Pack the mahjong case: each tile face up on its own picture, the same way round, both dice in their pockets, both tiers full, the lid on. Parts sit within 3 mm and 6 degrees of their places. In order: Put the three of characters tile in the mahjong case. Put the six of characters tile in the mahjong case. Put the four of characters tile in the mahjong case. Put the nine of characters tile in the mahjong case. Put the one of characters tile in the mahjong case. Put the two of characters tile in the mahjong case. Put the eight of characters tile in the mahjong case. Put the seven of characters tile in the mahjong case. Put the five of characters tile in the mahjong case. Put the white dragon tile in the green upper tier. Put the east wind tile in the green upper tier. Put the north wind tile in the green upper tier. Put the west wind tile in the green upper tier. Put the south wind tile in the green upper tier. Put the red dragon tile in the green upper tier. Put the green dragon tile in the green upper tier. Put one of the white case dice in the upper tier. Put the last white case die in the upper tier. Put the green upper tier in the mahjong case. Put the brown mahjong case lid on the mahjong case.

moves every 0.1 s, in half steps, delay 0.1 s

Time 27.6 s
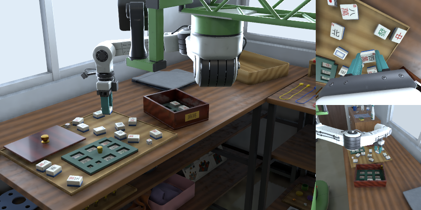C522 R450654615500600500510500600039e532585614

R625466529498454500500
R627470529500454500500
R629476530500454498500
R627482529499456498500
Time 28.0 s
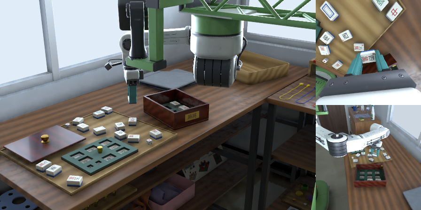C522 R475646621499600500477500597039e558581613

R619492528498458500500
R607500525500462500500
R576512518500474498500
R543518510500486498500
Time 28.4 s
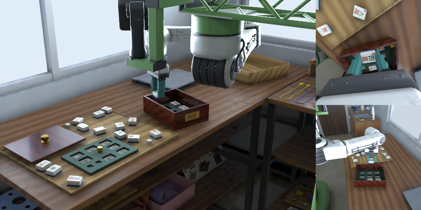C522 R500644627499600500449500586039e580579605

R518514504
hold
hold
hold
